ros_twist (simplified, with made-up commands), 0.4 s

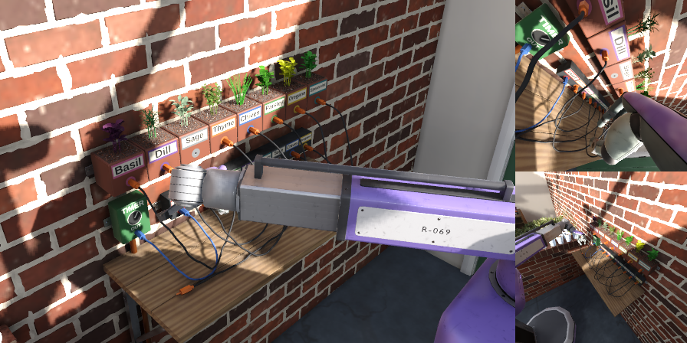R 663 189 218, -12 -51 -85, 83 -53 20, 6, tips 15 30 122, 16 66 122, 6 36 87, -9 32 78, -18 32 70. Base. Camera -27 817 878, 58 -62 -53, -73 -68 0

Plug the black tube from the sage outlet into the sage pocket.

twist: {linear: {x: 0.018, y: 0.236, z: -0.136}, angular: {x: -0.40, y: 0.44, z: 0.38}}
gripper: {position: 0.006}
thumb: {thumb_x: 0.000, thumb_y: 0.000, thumb_z: 0.000}
index: {index_x: 0.000, index_y: 0.000, index_z: 0.000}
middle: {middle_x: 0.000, middle_y: 0.000, middle_z: 0.000}
ring: {ring_x: 0.000, ring_y: 0.000, ring_z: 0.000}
little: {little_x: 0.000, little_y: 0.000, little_z: 0.000}
cmd_vel: {linear: {x: 0.000, y: 0.000}, angular: {z: 0.000}}
